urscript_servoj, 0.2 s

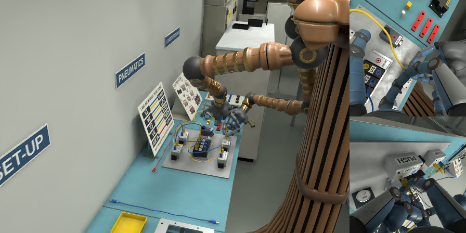R joints -7 -24 43 100 68 -88 -98, 376 -346 95, 42 67 -61, 32 52 79, 0, tips 0 31 136, 14 0 180, 0 -22 89, -13 -1 179. L joints -8 75 -122 91 -126 32 21, 426 -337 177, 0 -50 -87, -17 -85 49, 0, tips 0 8 163, 115 0 177, 0 -7 162, -116 0 177. Torso joints 656. Base. Camera 252 1447 1071, 22 -87 -44, -97 -26 2
servoj([-0.1305, -0.4186, 0.7530, 1.7509, 1.1928, -1.5323, -1.7121]) # right
rq_move(255) # right
set_thumb([0.000, 0.031, 0.136]) # right
set_index([0.014, 0.000, 0.180]) # right
set_middle([0.000, -0.022, 0.089]) # right
set_ring([-0.013, -0.001, 0.179]) # right
servoj([-0.1346, 1.3085, -2.1361, 1.5959, -2.2003, 0.5525, 0.3719]) # left
rq_move(255) # left
set_thumb([0.000, 0.008, 0.163]) # left
set_index([0.115, 0.000, 0.177]) # left
set_middle([0.000, -0.007, 0.162]) # left
set_ring([-0.116, 0.000, 0.177]) # left
set_torso([0.656])
set_base([0.000, 0.000, 0.0000])

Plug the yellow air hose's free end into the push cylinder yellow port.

servoj([-0.1318, -0.4158, 0.7524, 1.7373, 1.1904, -1.5268, -1.7213]) # right
set_thumb([0.000, 0.041, 0.109]) # right
set_index([-0.004, 0.000, 0.170]) # right
set_middle([0.000, -0.022, 0.102]) # right
set_ring([0.004, 0.000, 0.170]) # right
servoj([-0.1372, 1.2989, -2.1386, 1.5827, -2.2036, 0.5468, 0.3677]) # left
set_thumb([0.000, -0.012, 0.143]) # left
set_index([0.116, 0.000, 0.176]) # left
set_middle([0.000, 0.021, 0.133]) # left
set_ring([-0.116, 0.000, 0.176]) # left
